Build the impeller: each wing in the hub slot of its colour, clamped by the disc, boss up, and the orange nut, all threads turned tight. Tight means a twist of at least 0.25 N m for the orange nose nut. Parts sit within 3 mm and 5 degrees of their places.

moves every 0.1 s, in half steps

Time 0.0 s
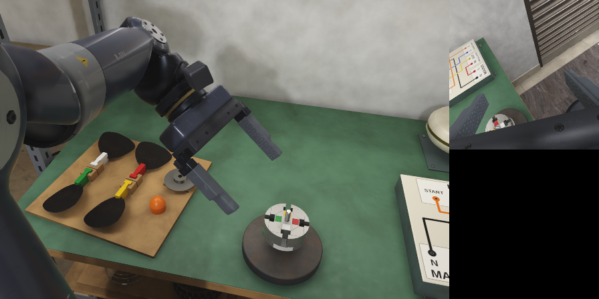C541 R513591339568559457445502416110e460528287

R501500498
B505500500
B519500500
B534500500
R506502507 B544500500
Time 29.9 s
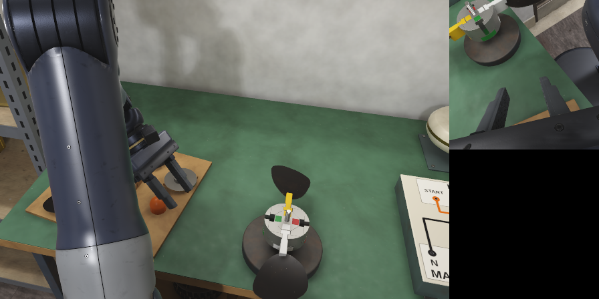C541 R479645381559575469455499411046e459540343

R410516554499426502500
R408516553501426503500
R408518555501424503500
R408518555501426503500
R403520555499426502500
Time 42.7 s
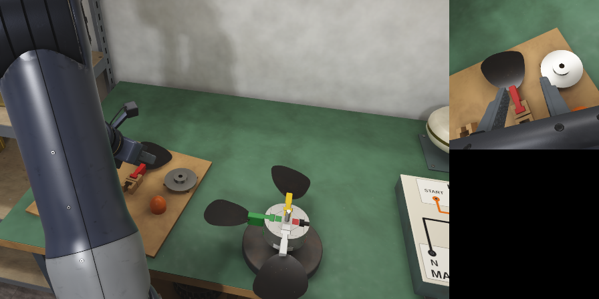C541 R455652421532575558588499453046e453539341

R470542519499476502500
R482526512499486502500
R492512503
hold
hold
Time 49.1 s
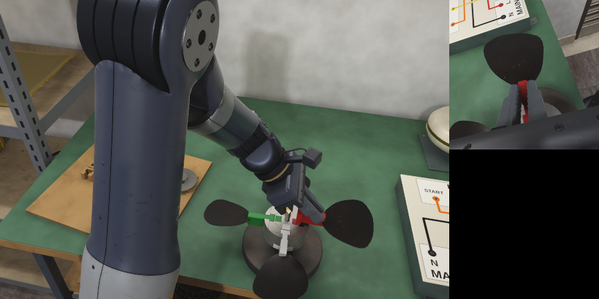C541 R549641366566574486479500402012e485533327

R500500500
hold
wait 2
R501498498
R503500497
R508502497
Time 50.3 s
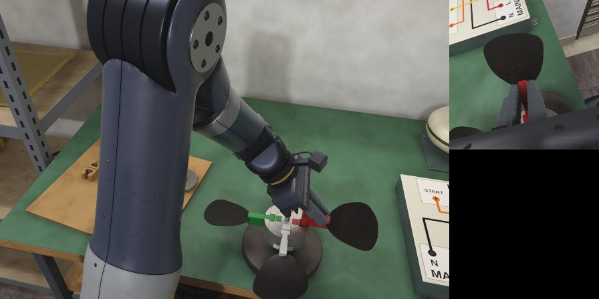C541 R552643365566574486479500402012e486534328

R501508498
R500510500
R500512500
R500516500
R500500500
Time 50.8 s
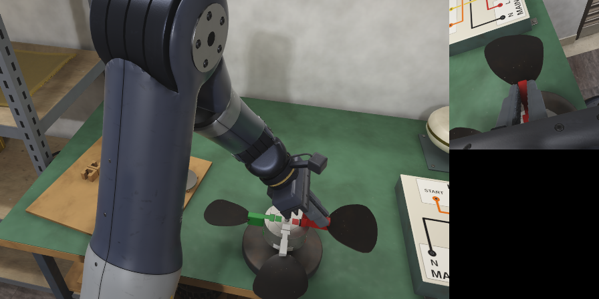C541 R552643365566574486479500402012e487534329

hold
hold
hold
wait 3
R500494500
R500490500
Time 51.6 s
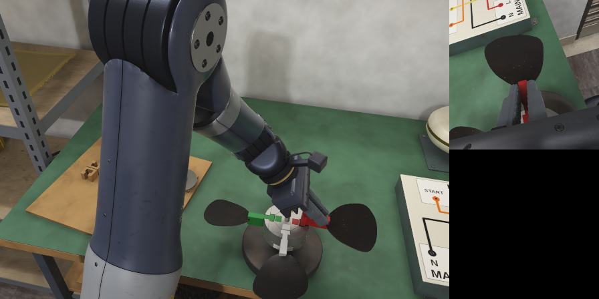C541 R552643366566574486479500402012e486534329

R499490497
R499492497
R501494498
hold
hold
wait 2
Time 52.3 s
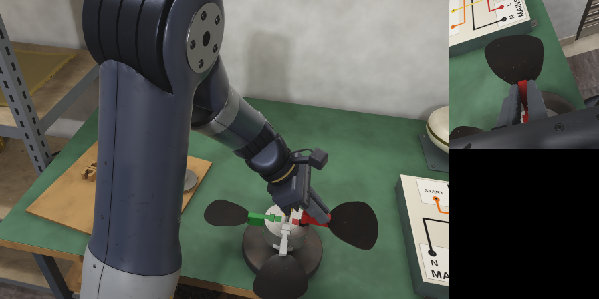C541 R552641366566574486479500402012e486533327

R499504497
R499506497
R500506500
R500506500
R500508500
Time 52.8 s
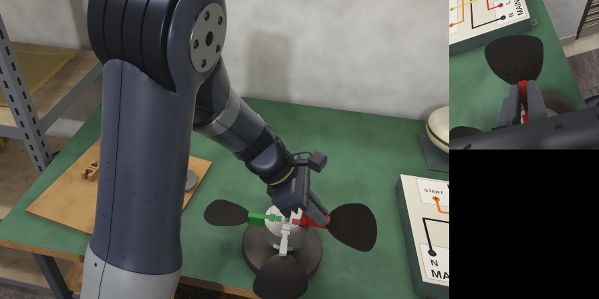C541 R552643366566574486479500402012e486534329

R501508498
R501508498
R499508497
R501512498
R501510498
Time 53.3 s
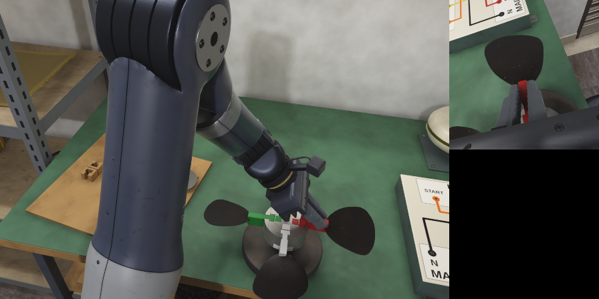C541 R551645366566574486479500402012e487535330

R501508498
R501510498
R501510498
R501508498
R501508498
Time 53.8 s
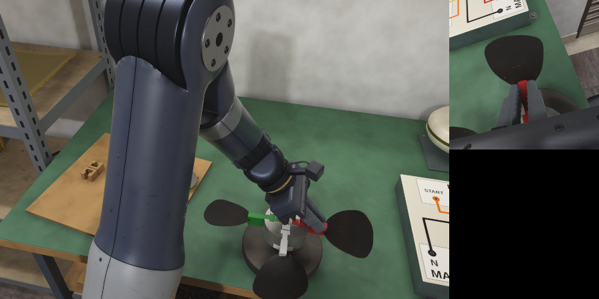C541 R551648366566574486479500402012e488536332

R501510498
R501510498
R502508496
hold
hold
R501500498
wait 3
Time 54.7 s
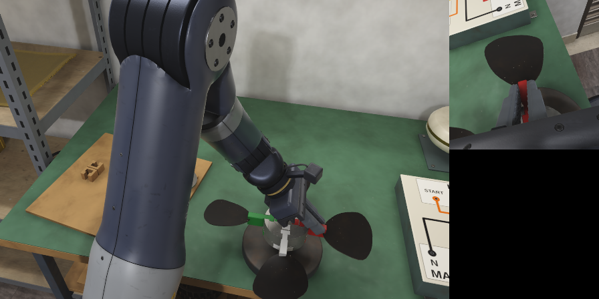C541 R551650366566574486479500402012e489537334

R501500498500500500518
hold
hold
hold
R500498500
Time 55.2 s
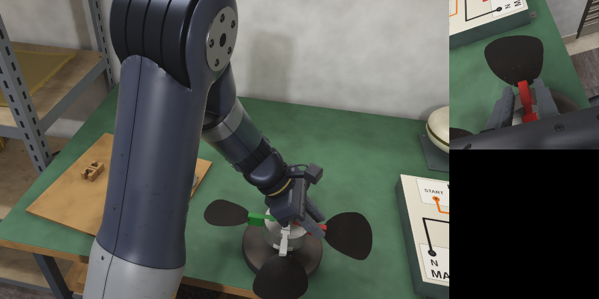C541 R551650366566574485479500402030e489537334

R501490498
R501478498500500500536
R497458501
R490440507500498500500
R470426519500492500500
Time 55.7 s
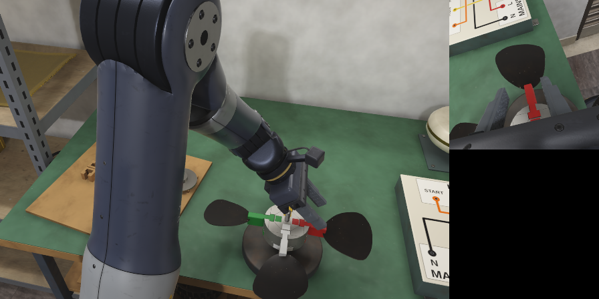C541 R550639367566574486480500402052e485533328

R447422536499488502500
R427436551499484502500
R417458559500482500500
R407480566500480500500
R405498567501480503500
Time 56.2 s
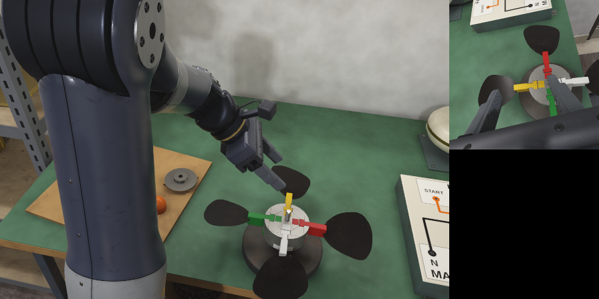C541 R528627382567574497496500400066e475530320

R407512566501480503500
R407522566500480500500
R407534566500480500500
R411542563499480502500
R413550562501480503500
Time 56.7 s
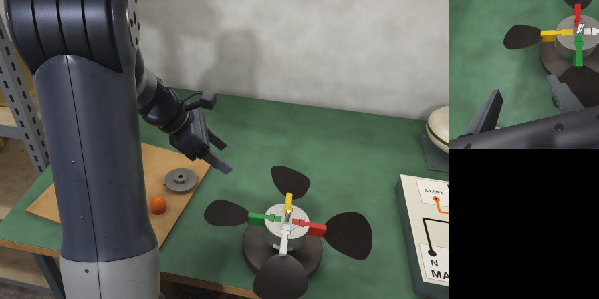C541 R503635400566575509515499401066e468533331

R415556558501480503500
R417564559501480503500
R420568556501480503500
R431568548499482502500
R441566539500484500500
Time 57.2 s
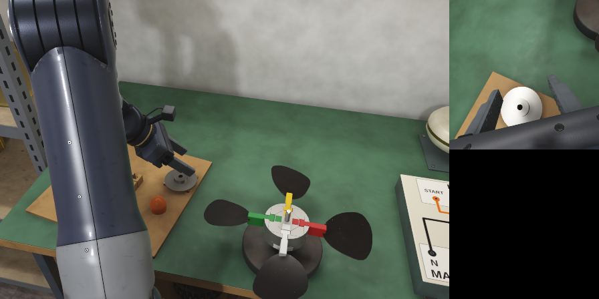C541 R481652415563575520532499405066e458543349

R457552529502486501500
R476532515
R490516507499496502500
hold
hold
hold
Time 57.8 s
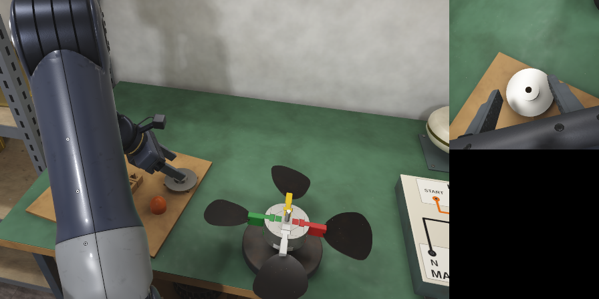C541 R476659419561576524537499407066e454548355

R510506498502500501483
R516514498
R515522500
R511528500
R507528499
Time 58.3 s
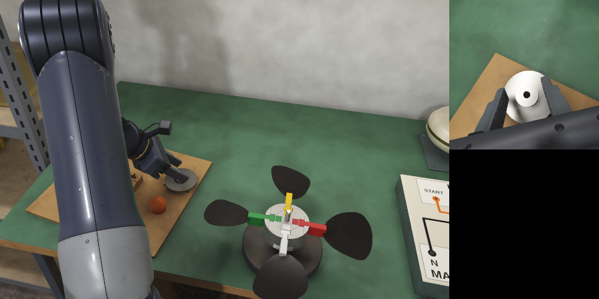C541 R479663419561576524537500407049e455550358

R503522497
R501512498502500501500
hold
hold
R501498498500500500460
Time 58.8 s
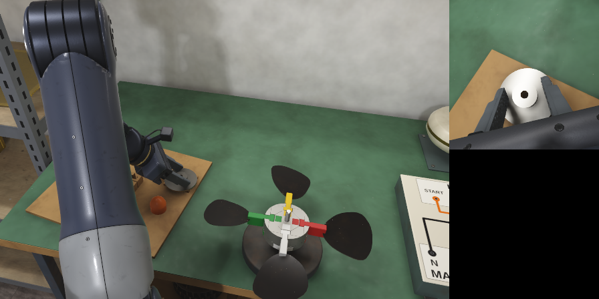C541 R479667419561576525537501407049e454552360

R501498498500500500460
R501498498500500500460
R501498498500500500462
hold
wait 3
R501484498
